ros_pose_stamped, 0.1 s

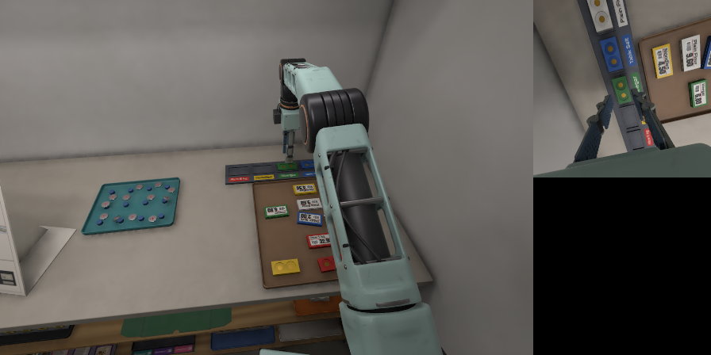R 690 141 82, 0 -1 -100, -98 -21 0, 43. Base. Camera 1 143 638, 71 7 -70, 10 -99 0
pose: {position: {x: 0.6895, y: 0.1408, z: 0.0825}, orientation: {x: 0.778, y: -0.628, z: 0.004, w: 0.004}}
gripper: {position: 0.0426}
base: {forward: 0.0000, left: 0.0000, turn_left: 0.000}

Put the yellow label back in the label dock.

pose: {position: {x: 0.6896, y: 0.1408, z: 0.0822}, orientation: {x: 0.778, y: -0.628, z: 0.004, w: 0.004}}
base: {forward: -0.0005, left: 0.0016, turn_left: 0.000}
